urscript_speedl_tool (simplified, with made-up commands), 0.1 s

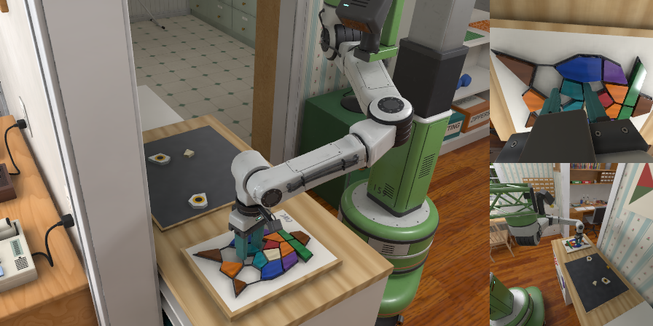R 31 779 812, 0 100 0, 68 0 73, 42. Base. Camera 818, 1 55 84, 100 -3 0

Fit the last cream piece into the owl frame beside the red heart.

speedl(in_tool([0.000, 0.008, -0.055, 0.00, 0.00, 0.00]), a=5)
rq_move(115)
set_base([0.000, 0.000, 0.00])
